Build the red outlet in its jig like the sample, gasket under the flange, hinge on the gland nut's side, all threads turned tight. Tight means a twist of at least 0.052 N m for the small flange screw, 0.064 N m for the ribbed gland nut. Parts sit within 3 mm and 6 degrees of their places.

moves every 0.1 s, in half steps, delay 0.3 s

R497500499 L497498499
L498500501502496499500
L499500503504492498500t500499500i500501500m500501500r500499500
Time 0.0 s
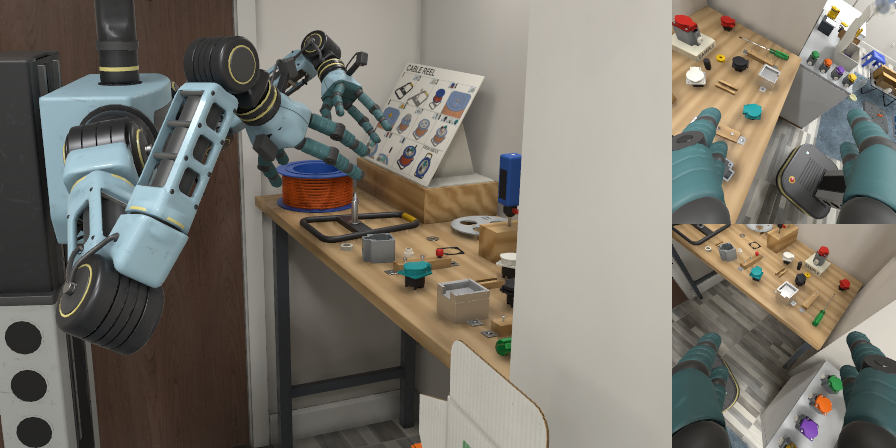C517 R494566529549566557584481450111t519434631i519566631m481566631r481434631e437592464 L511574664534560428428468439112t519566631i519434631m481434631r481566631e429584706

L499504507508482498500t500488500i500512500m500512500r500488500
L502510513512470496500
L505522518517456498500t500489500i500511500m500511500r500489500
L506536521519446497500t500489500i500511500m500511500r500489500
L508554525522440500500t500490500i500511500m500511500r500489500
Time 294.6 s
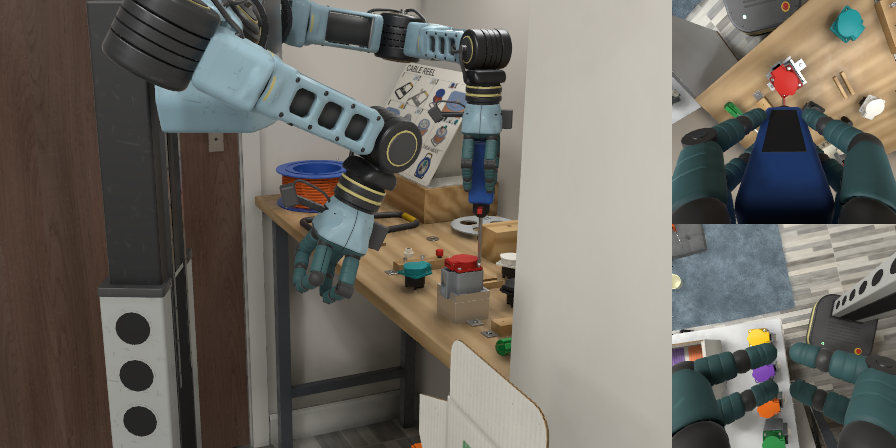C517 R491601493457590492482500598008t519487609i519512609m481513609r481487609e457518460 L562588597499600499525502597032t519524630i519476630m481475630r481526631e531532668

L493508513494500496500i504536482m504538480r504461480
L504506516491500505500i504536482m504538480r504461480
L509506509497500508500i504536482m504538480r504461480
L507506496505500506500i504536482m504538480r504461480
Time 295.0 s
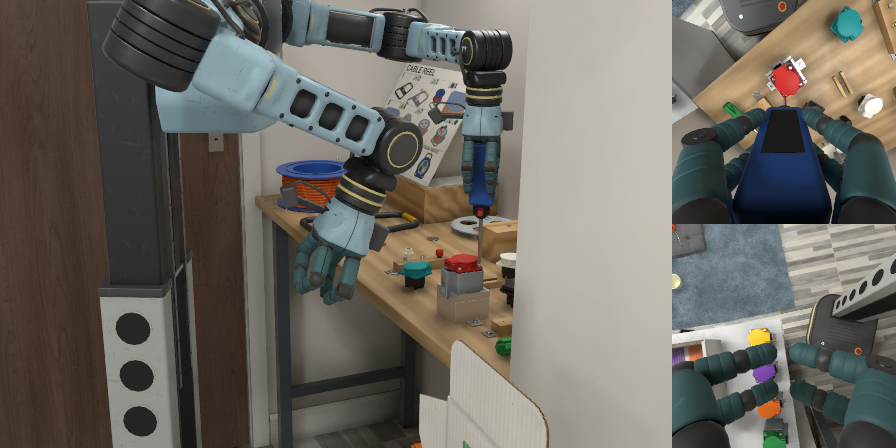C517 R492601492457590493482500598008t519487609i519512609m481513609r481487609e457518460 L561588595501600501525499597032t519524630i519476630m481475630r481526631e532532666

L500506491509500500500i504536482m504538480r504461480
L488506495506500495500i504536482m504538480r504461480
L485506501501500493500i504536482m504538480r504461480
L492504506496500497500i504536482m504538480r504461480
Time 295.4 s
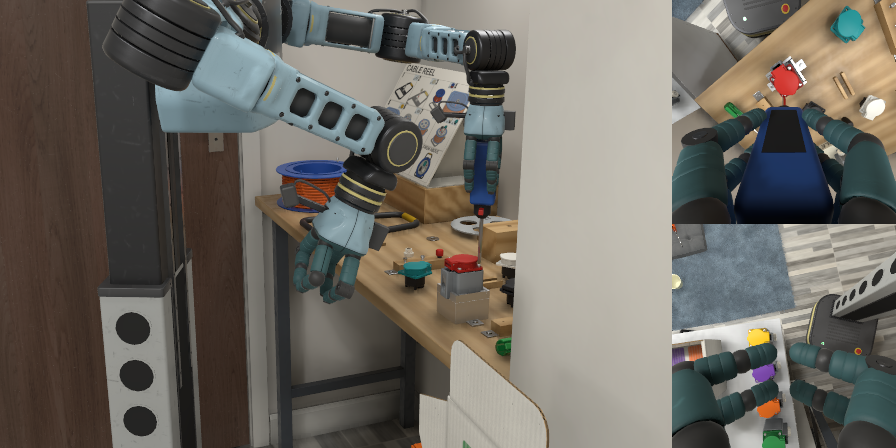C517 R492601492457590492482500598008t519487609i519512609m481513609r481487609e457518460 L562588596498600500525501597032t519524630i519476630m481475630r481526631e531532667

L499504507496500502500i504536482m504538480r504461480
L503504505i504536482m504538480r504461480
Li504536482m504538480r504461480
Li504536482m504538480r504461480
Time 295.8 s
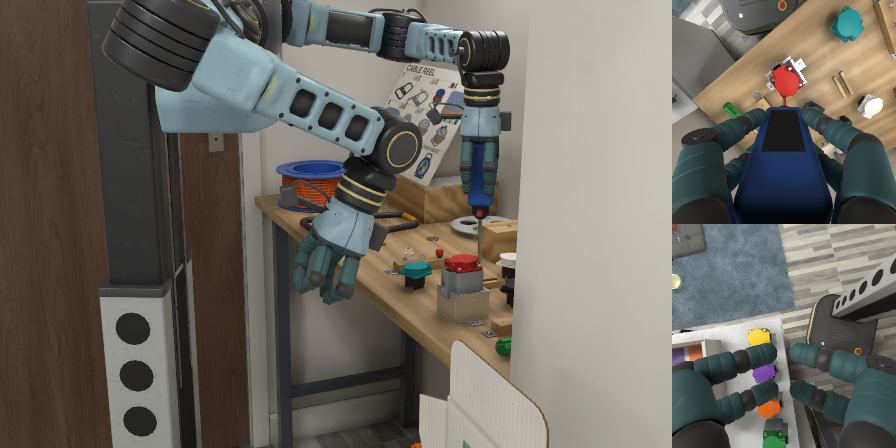C517 R491601492457590492482500598008t519487609i519512609m481513609r481487609e457518460 L561589596501600501525499597032t519524630i519476630m481475630r481526631e532532666

L499504503i504536482m504538480r504461480
Li504536482m504538480r504461480
Li504536482m504538480r504461480
Li504536482m504538480r504461480
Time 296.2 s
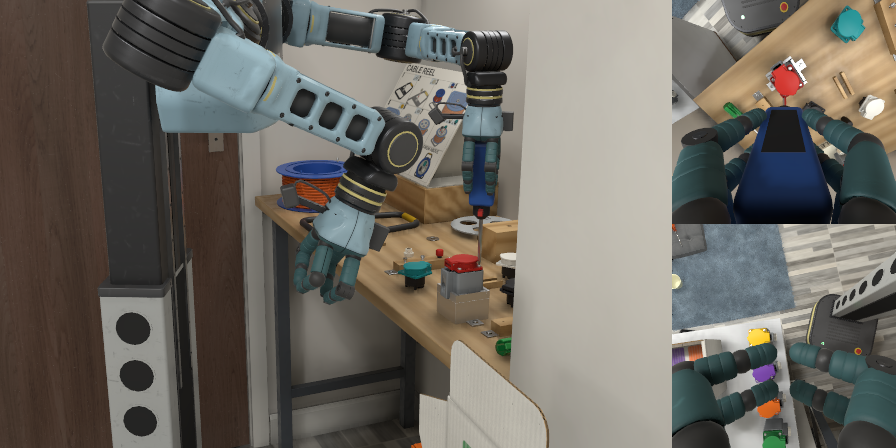C517 R492601492457590492482500598008t519487609i519512609m481513609r481487609e457518460 L561589596500600500525500597032t519524630i519476630m481475630r481526631e532532666

L500504504499500503500i504536482m504538480r504461480
L502504508496500504500i504536482m504538480r504461480
L503502505498500505500i504536482m504538480r504461480
L503502496504500503500i504536482m504538480r504461480
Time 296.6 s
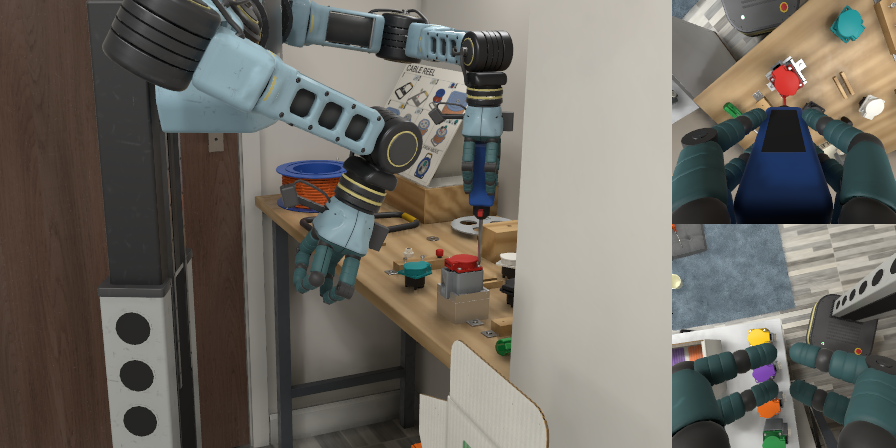C517 R492601492457590492482500598008t519487609i519512609m481513609r481487609e457518460 L561589596500600500525500597032t519524630i519476630m481475630r481526631e532532666

L498502492508500498500i504536482m504538480r504461480
L490502494505500493500i504536482m504538480r504461480
L487502502500500491500i504536482m504538480r504461480
L492502515493500495500i504536482m504538480r504461480
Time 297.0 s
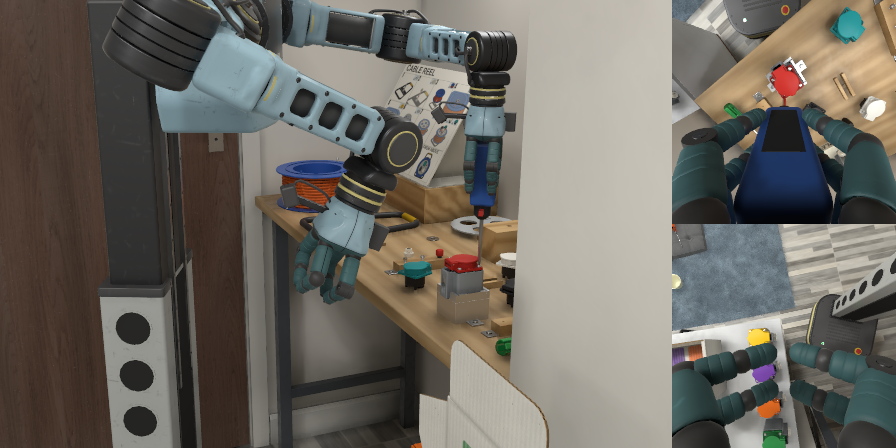C517 R492601492457590492482500598008t519487609i519512609m481513609r481487609e457518460 L562589596498600500525500597032t519524630i519476630m481475630r481526631e532533666

L502502517492500502500i504536482m504538480r504461480
L510502511497500508500i504536482m504538480r504461480
L508502498504500507500i504536482m504538480r504461480
L497502490509500500500i504536482m504538480r504461480
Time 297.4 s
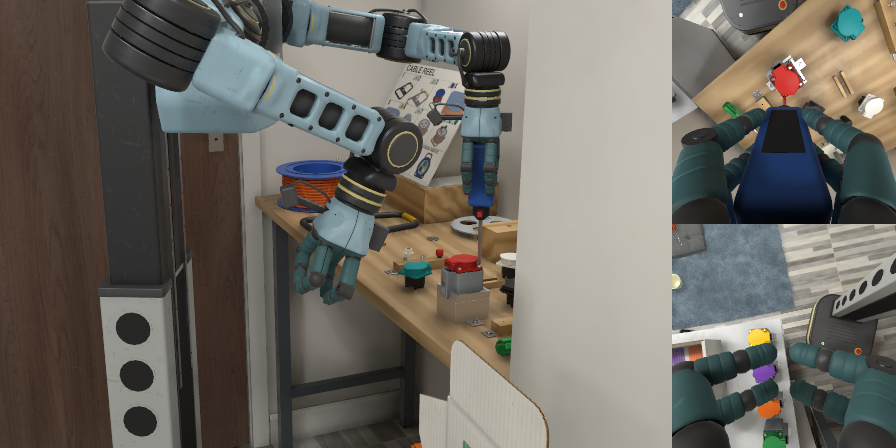C517 R492601492457590492482500598008t519487609i519512609m481513609r481487609e457518460 L561589596501600500525499597032t519524630i519476630m481475630r481526631e532532666

L487502493506500495500i504536482m504538480r504461480
L484502504498500492500i504536482m504538480r504461480
L490502512494500496500t499478492i504536482m504538480r504461480
L502502513493502504500i504536482m504538480r504461481
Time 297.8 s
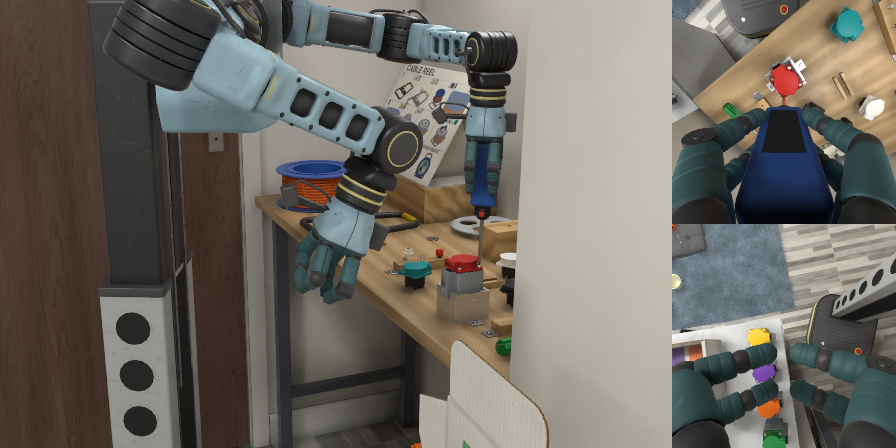C517 R492601492457590492482500598008t519487609i519512609m481513609r481487609e457518460 L562589596498600501525499597032t519524630i519476630m481475630r481526631e532533666

L508502507497502508500i504536482m504538480r504461481
L506502495505502506500i504536482m504538480r504461481
L500502491509504500500i504536482m504538480r504461481
L488502495505504493500i504536482m504538480r504461481
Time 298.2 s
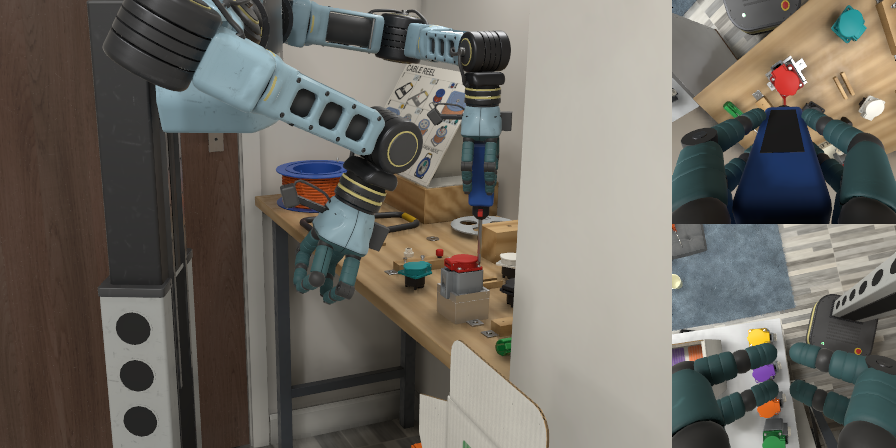C517 R492601492457590492482500598008t519487609i519512609m481513609r481487609e457518460 L561589597500600499524501597032t519524630i519476630m481475630r481526631e531533668

L487502500501504493500i504536482m504538481r504461481
L492502506496504497500i504536482m504538480r504461481
L497502508496504502500i504536482m504538480r504461481
Li504536482m504538480r504461481
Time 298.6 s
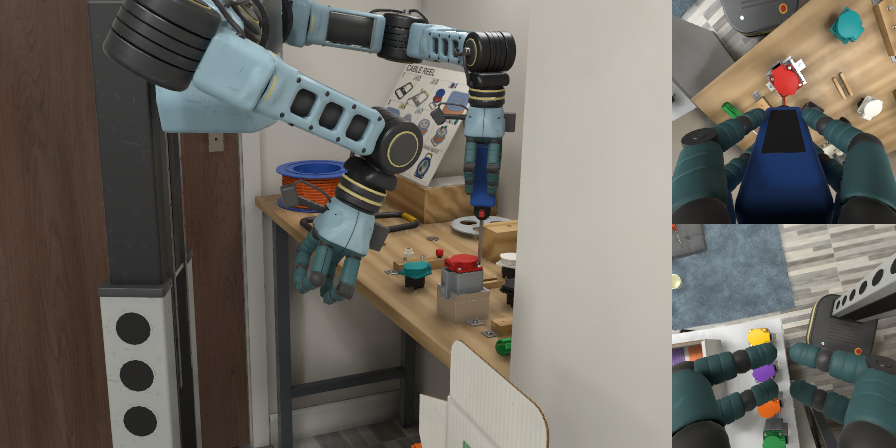C517 R492601492457590492482500598008t519487609i519512609m481513609r481487609e457518460 L562589596500600502524498597031t519524630i519476630m481475630r481526631e532532665

Li504536482m504538480r504461481
Li505536482m504538481r504461481
Li505536482m504538480r504461481
Li505536482m504538480r505461481
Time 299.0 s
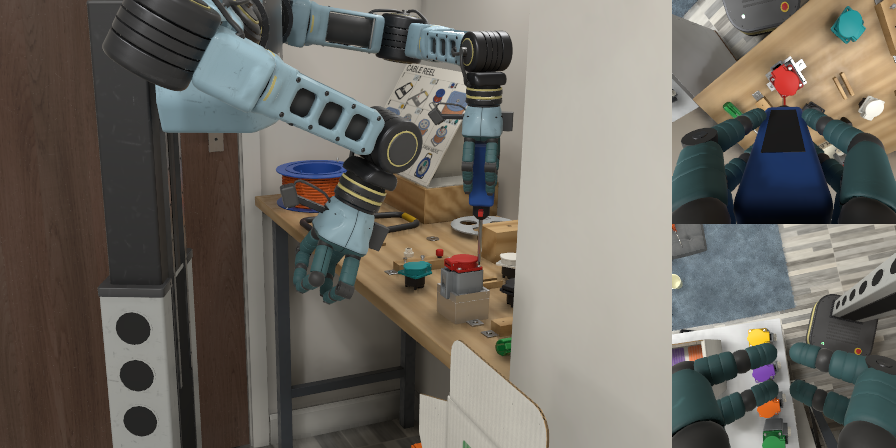C517 R492601492457590492482500598008t519487609i519512609m481513609r481487609e457518460 L561589596500600500524500597031t519524630i519476630m481475630r481526631e531533667

Li505536482m504538480r505461481
Li505536482m504538481r505461481
L498498501i505536482m504538480r504460480
L498498501500496500500i505536482m504538480r505460480
L498498501500488500500i505536482m504538480r505461480
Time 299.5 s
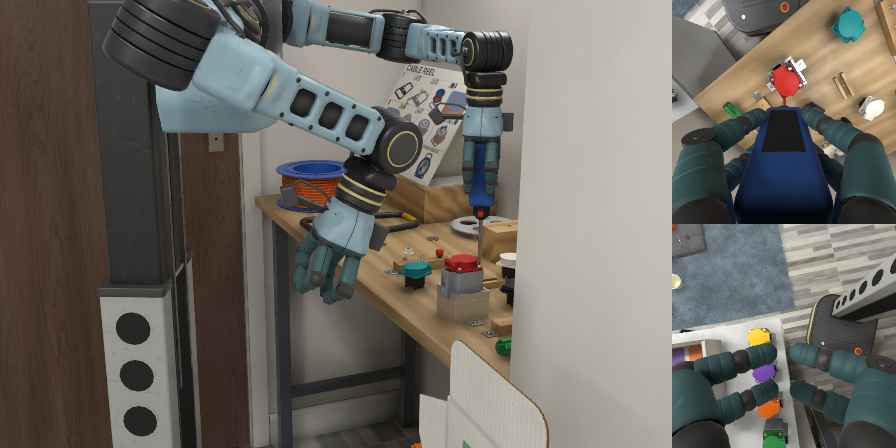C517 R492601492457590492482500598008t519487609i519512609m481513609r481487609e457518460 L561589596500600500524500597031t519524630i519476630m481475630r481526631e531533667

L498498501500478500500i505536482m504538480r505460480
L498498501500474500500i505536482m504538480r505460480
L496496502500476500500i505536482m504538480r505461480
L497492504500484500500i505536482m505538480r505461480
L497488504i505536482m505538480r505460480
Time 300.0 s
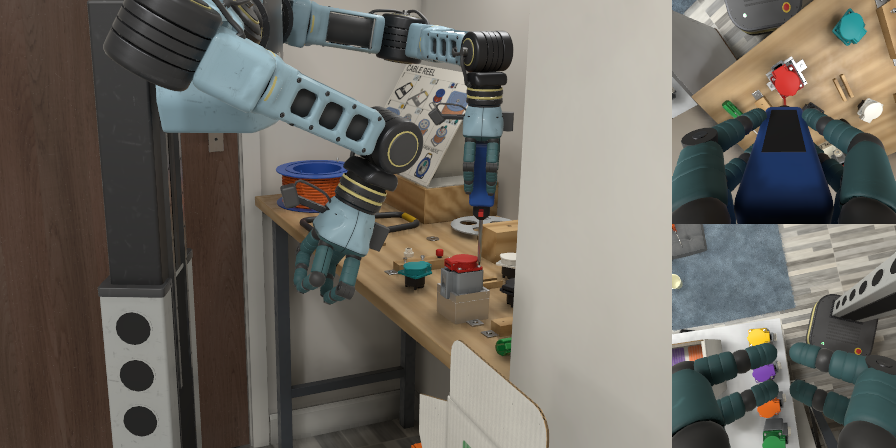C517 R492601492457590492482500598008t519487609i519512609m481513609r481487609e457518460 L561589596500600500520500598032t519524630i519476630m481475630r481526631e532533667

L499484503i505536482m505538480r505460480
L498478501500504500500i505536482m505538480r505460480
L496474502500514500500i505536482m505538480r505460480
L493476504500518500500i505536482m505538480r505460480
